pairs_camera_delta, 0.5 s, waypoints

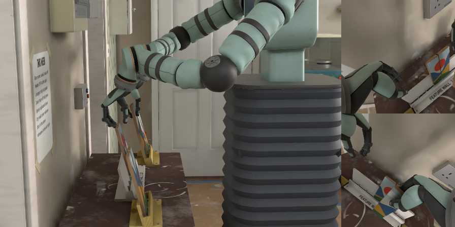R -123 2 1635, 26 97 -4, -97 26 1, 5, tips 13 28 105, 17 46 106, 3 45 106. L -153 24 1479, 25 89 39, 97 -26 -3, 20, tips 13 -23 105, 17 -55 105, 3 -56 106. Base. Camera 531, 0 -98 -19

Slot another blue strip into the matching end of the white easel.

R: position x=-16 y=+36 z=-78 rotation rx=-0.2 ry=+0.0 rz=+0.2 grip=-5 thumb thumb_x=+1 thumb_y=+5 thumb_z=-1 index index_x=+0 index_y=-3 index_z=-1 middle middle_x=+0 middle_y=-3 middle_z=-1 | L: position x=+23 y=+21 z=-114 rotation rx=-1.3 ry=-0.6 rz=+0.0 grip=+1 thumb thumb_x=+0 thumb_y=+0 thumb_z=+0 index index_x=+0 index_y=+0 index_z=+0 middle middle_x=+0 middle_y=+0 middle_z=+0 | base forward=+0 left=+0 turn_left=+0.0
